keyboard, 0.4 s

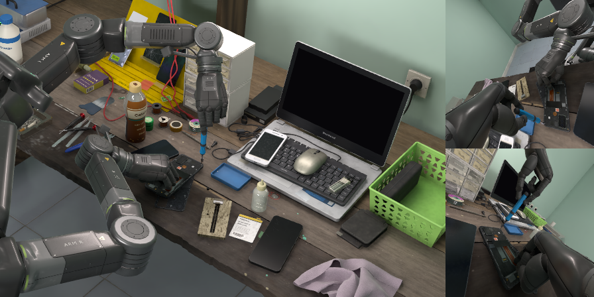R -51 1246 1374, 40 91 13, 90 -41 12, 0, tips 21 44 80, 17 48 125, 6 44 75, -10 40 66, -22 39 60. L 33 1127 1461, 5 100 -4, -6 4 100, 3, tips 15 -34 123, 16 -58 125, 7 -45 62, -10 -43 56, -22 -42 51. Camera 1264, 4 63 77, 100 -7 0

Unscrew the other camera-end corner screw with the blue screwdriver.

L> d3 w1 q42 x3
